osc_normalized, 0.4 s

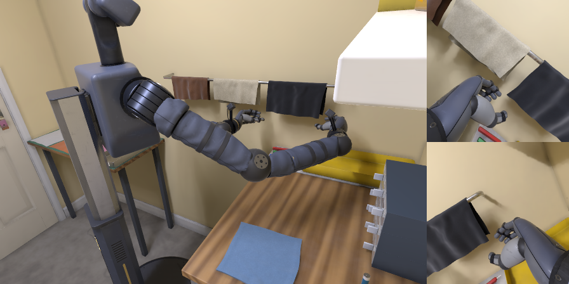R 713 -342 355, 29 92 -26, 95 -24 22, 34, tips 15 22 124, 21 72 125, 4 72 125, -12 72 122, -28 75 109. L 615 -86 344, 89 -42 -17, -44 -89 -14, 35, tips 15 -22 124, 21 -71 125, 4 -72 125, -12 -73 122, -28 -75 109. Base. Camera -168 -876 768, 49 75 -44, 81 -58 -8

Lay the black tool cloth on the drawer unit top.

[0.094, 0.114, -0.028, 0.000, 0.000, 0.000, 0.29, 0.000, 0.000, 0.000, 0.000, 0.000, 0.000, 0.000, 0.000, 0.000, 0.000, 0.000, 0.000, 0.000, 0.000, 0.000, 0.148, 0.033, 0.012, 0.000, 0.000, 0.000, 0.27, 0.000, 0.000, 0.000, 0.000, 0.000, 0.000, 0.000, 0.000, 0.000, 0.000, 0.000, 0.000, 0.000, 0.000, 0.000, 0.000, 0.000, 0.000]
